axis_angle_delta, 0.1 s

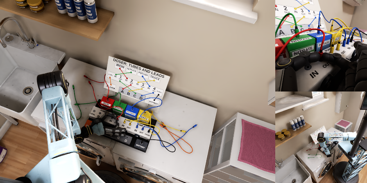R 509 220 77, 91 -41 -6, -41 -91 1, 4, tips 0 -15 158, 30 95 176, 0 12 161, -30 108 171. Base. Camera 169 -161 1401, 39 28 -88, 64 -76 5

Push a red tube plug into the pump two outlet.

position: -0.1 0.1 -0.2; rotation: -0.50 -0.78 -0.38 0.4; gripper: 0.0; thumb: 0.0 1.5 -1.0; index: 0.0 0.0 0.0; middle: 0.0 -2.4 -1.7; ring: 0.0 0.0 0.0
base: 0.0 0.0 0.0
